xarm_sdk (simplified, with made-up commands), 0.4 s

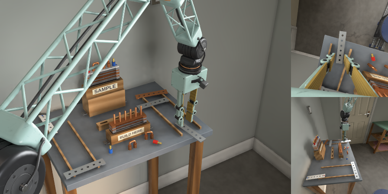R 481 -775 848, 5 1 -100, -14 99 0, 40. Base. Camera -597 18 1795, 74 -41 -53, -49 -87 -1
arm.set_servo_cartesian([481.3, -775.4, 847.9, 179.8, 2.8, -172.0])
arm.set_gripper_position(195)
base.move(0.0, 0.0, 0.0)

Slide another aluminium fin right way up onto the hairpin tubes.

arm.set_servo_cartesian([480.5, -774.7, 844.9, 180.3, 2.3, -171.9])
base.move(-0.2, 0.0, 0.0)
